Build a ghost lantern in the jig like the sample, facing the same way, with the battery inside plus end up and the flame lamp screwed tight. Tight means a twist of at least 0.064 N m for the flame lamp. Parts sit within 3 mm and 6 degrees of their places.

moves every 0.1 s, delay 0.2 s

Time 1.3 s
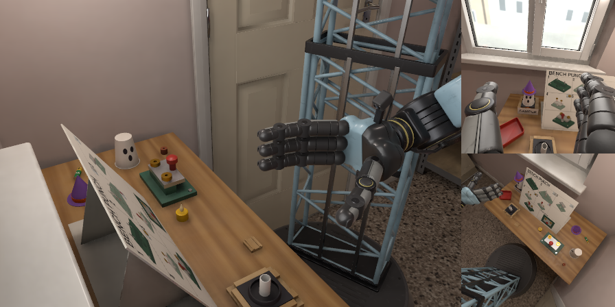C532 R527588373414507450449494586152t500408676i530590678m500590678r470590678e653492381

hold
B495500500
B484500500
B468500501
B454500501
B444500501
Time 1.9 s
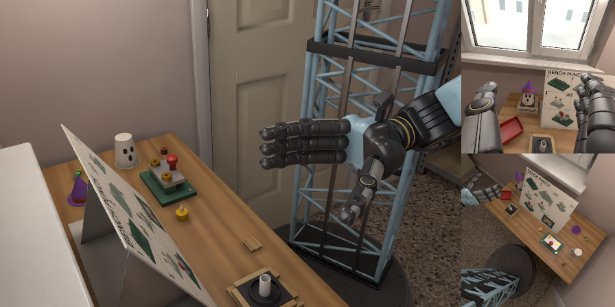C532 R529588376414508450449494586152t500408676i530590678m500590678r470590678e654492383

B441500501
B443500501
B451500501
B464500500
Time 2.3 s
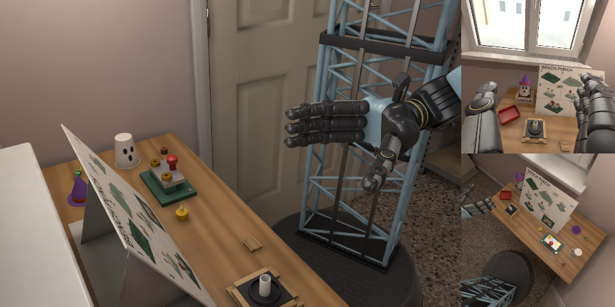C532 R543588394414507449449494586152t500408676i530590678m500590678r470590678e666492400

B480500500
hold
hold
hold
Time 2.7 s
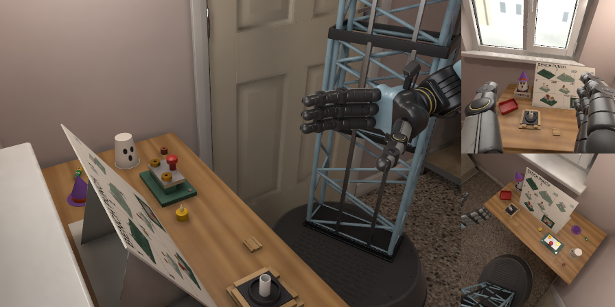C532 R550588405414507449449494586152t500408676i530590678m500590678r470590678e675492412

hold
hold
hold
R500501500
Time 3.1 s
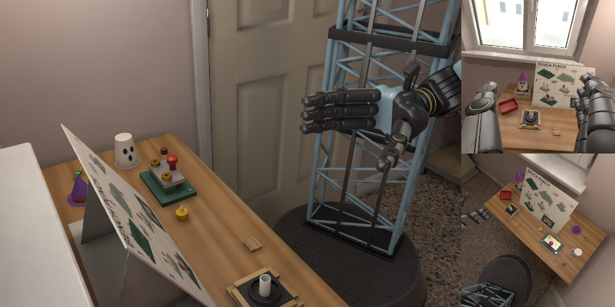C532 R550588404414507449449494586152t500408676i530590678m500590678r470590678e675492413

R500505500e500505500
R500511500e500512500
R499519500e500520500
R500525500e500525500
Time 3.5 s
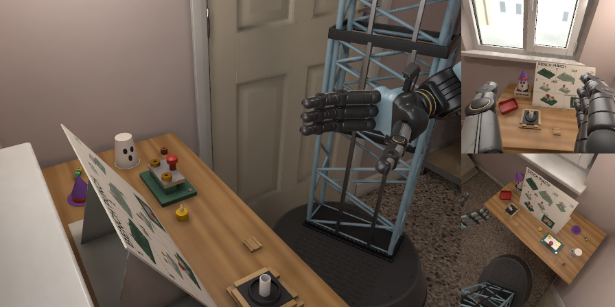C532 R550589404414507449449494586152t500408676i530590678m500590678r470590678e675493413

R500530500e499530500
R500529501e499529500
R499523501e500524500
R500522500e500522500
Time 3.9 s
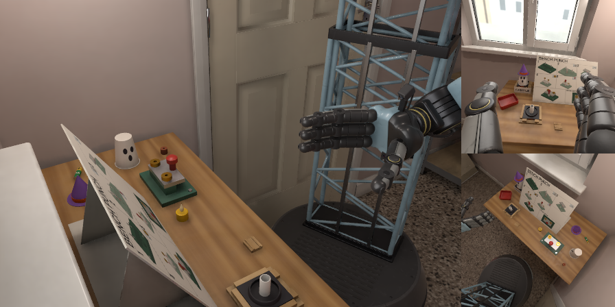C532 R550600404414507449449494586152t500408676i530590678m500590678r470590678e675503413

R500523500e500523500
R500524500e500524500
R500524500e500524500
R500524500e500524500
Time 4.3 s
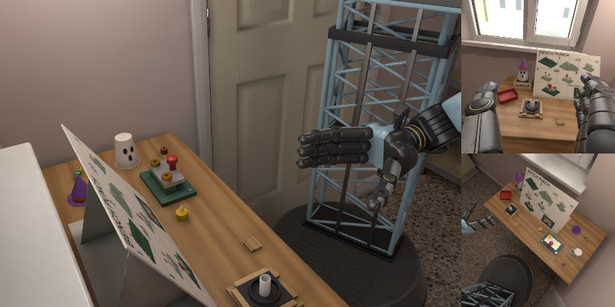C532 R550610404414507449449494586152t500408676i530590678m500590678r470590678e675513413

R500522500e500522500
R500517500e501518500
R500510500
hold
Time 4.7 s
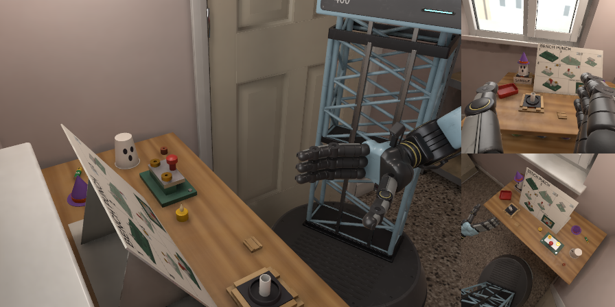C532 R550619404414507449449494586152t500408676i530590678m500590678r470590678e675522412

hold
hold
hold
hold
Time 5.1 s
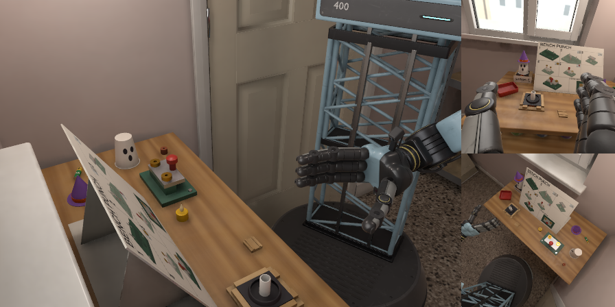C532 R550620404414507449449494586152t500408676i530590678m500590678r470590678e675525413

Ri500502499r500502499
Ri500510495r500510495
Ri500520490r500520490
Ri500523487r500523487
Ri500524484r500524484
hold
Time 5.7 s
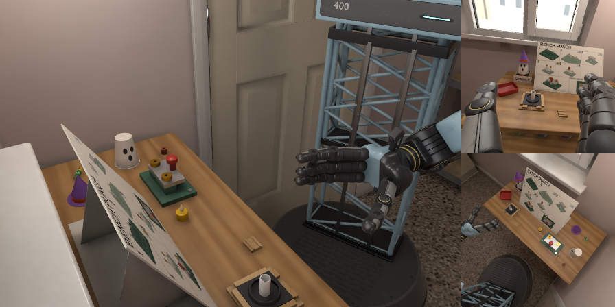C532 R550620404414507449449494586152t500408676i530600674m500590678r470600674e675525413

Ri500509492r500509492
Ri500503497r500503497
Ri500502498r500502498
R496501502500501499500t500503500i500503497m500497500r500503497
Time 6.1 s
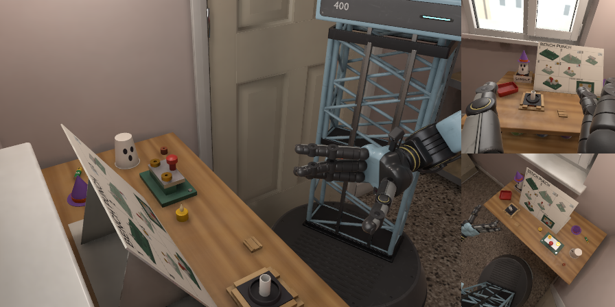C532 R550620404414507449449494586152t500407676i530623658m500590678r470623658e675525413

R488502505499504496500t500507500m500494500
R477504508497509492500t500509500m500491500
R466505512496514487500t500510500m500490500
R458506515495518484500t500510499m500490499
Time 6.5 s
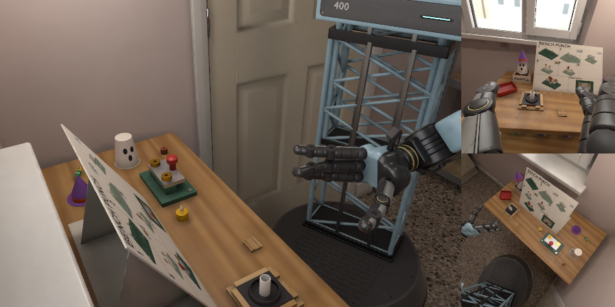C532 R548621405413509451450496587152t500411676i530621660m500587679r470621660e674524411

R453507518494521483500t500508499m500490499
R451507520493523483500t500507500m500490500e442468465
R452506520493523483500t500506500m500490500e442467470
R454504520493523483500t500507500m500489500e436463473
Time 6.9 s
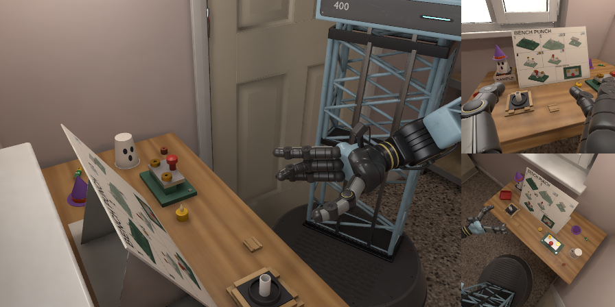C532 R533624411407523470472511595127t500423676i530621661m500573678r470621661e657515399

R456503519494522484500t500508500m500489500
R456503519494522484500t500508500m500489500
R458503520495521485500t500508500m500489500
R459501521495520485500t500508499m500489498
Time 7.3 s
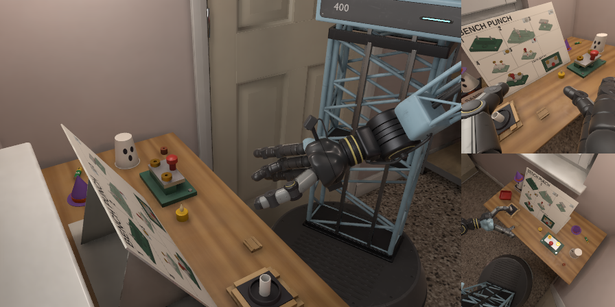C532 R514626420409542496507523597106t500430676i530621661m500560678r470621661e632502388

R459500521495519485500t500509500m500489493
R459499522495520485500t500509500m500489489
R459500522494519484500t500510500m500489485
R460500522494519484500t500509500m500490489
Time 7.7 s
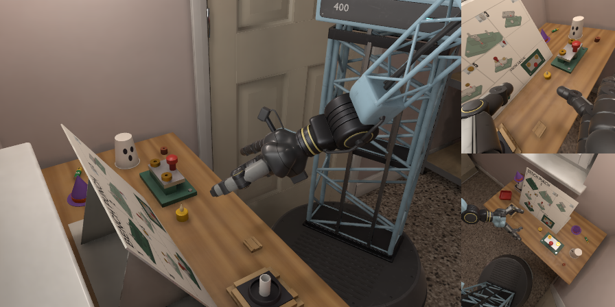C532 R498628429421559516538526589083t500439676i530621661m500545675r470621661e600487384

R459499524493519485500t500509496m500490494
R460499524492519486500t500510490m500490498
R460497524491518486500t500511486m500494499
R459498525490518486500t500510486m500496500
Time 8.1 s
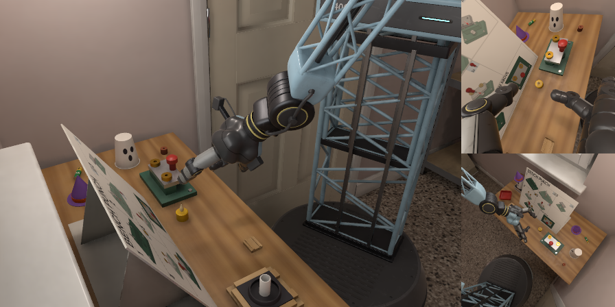C532 R483629438441576529565523572058t500450675i530621661m500532661r470621661e570475390

R457498527489519486500t500510490m500498500
R454500529488521486500t500508495
R450500531486522486500t500507499
R448502532486521487500t500506501
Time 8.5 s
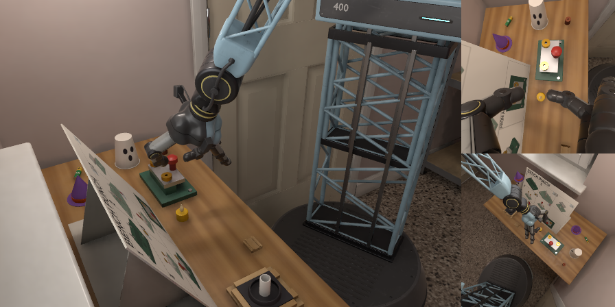C532 R467628448464588530585517550037t500465659i530621661m500525660r470621661e545469400

R448504532487520489500t500499501m500499500
R449507531488519490500t500499499i500502498m500495498r500502498
R449509529489518492500t500502500i500504496m500500501r500504496
R448511529490516494500i500504496m500498499r500504496
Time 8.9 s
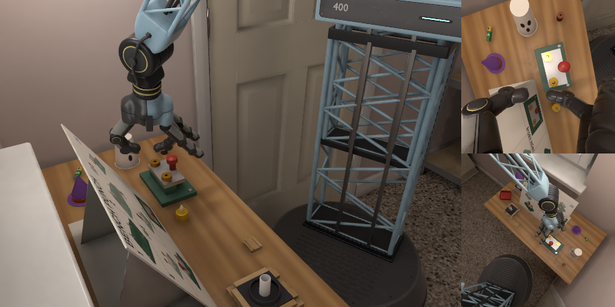C532 R447629461488597520598508520030t500471658i530621661m500524660r470621661e521473412

R449513527491514495500i500503497m500502501r500503497
R449516524493513497500t500502500
R449518523494512498500i500503497r500503497
R450521522494511499500i500506494r500506494
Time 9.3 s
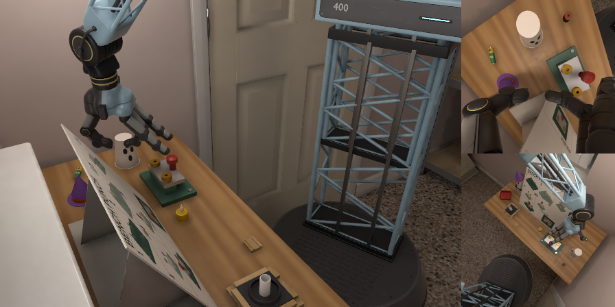C532 R427633472502600508600499496026t500473658i530619662m500522660r470619662e499484428

R451523522495510501500
R453528520496509502500
R458531517496507502500
R466533513497505502500
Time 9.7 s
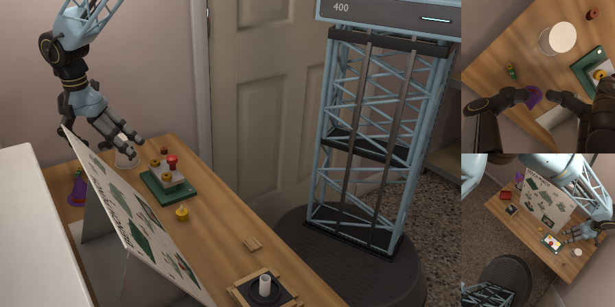C532 R407641481505600500598495480027t500473658i530618662m500523660r470618662e485499443

R475532509498504502500
R486526503
R494518500499501502500
R498510499
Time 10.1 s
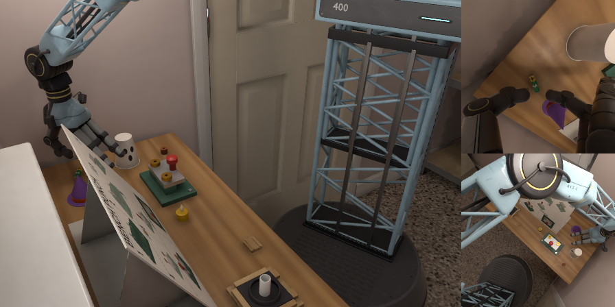C532 R393653488505600496596494472027t500473658i530619662m500523660r470619662e477516456

R500505499
hold
R500500499
hold
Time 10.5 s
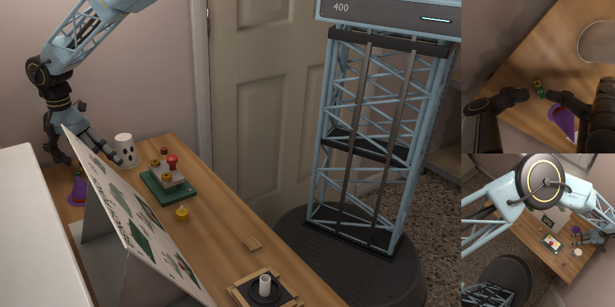C532 R391658488503600495595495471027t500473658i530619662m500523660r470619662e476521458

hold
R500501500
R500503499
R501505499e499500503
R501506499e499501503
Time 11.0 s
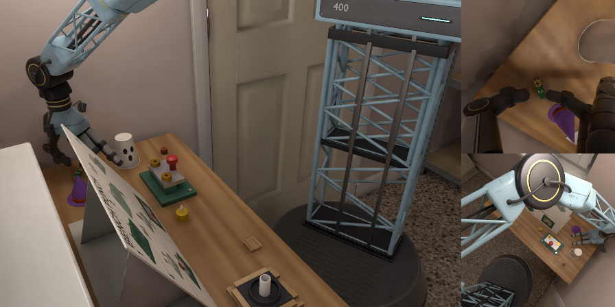C532 R391658488503600495596496471027t500473658i530619662m500523660r470619662e476520458

R501505499
R501505499
R500506498
R501506499499501500500
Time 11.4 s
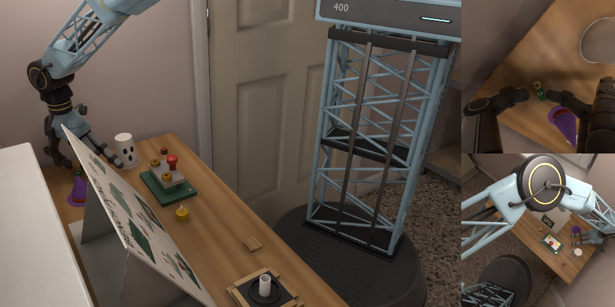C532 R391660488503600496596496471027t500473658i530619662m500523660r470619662e476521459

R501506499
R501506500
R501506499
R501506499
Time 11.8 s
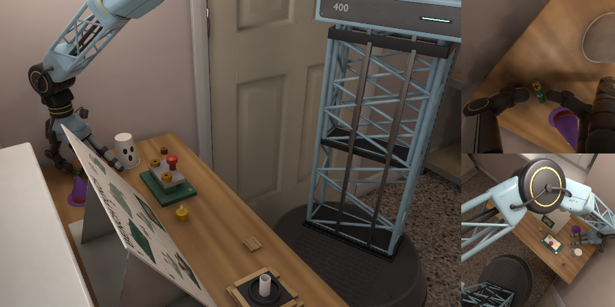C532 R391663487503600495595496470027t500473658i530619662m500523660r470619662e475523460

R501505499
R500504500
R500500500
Rt500500501
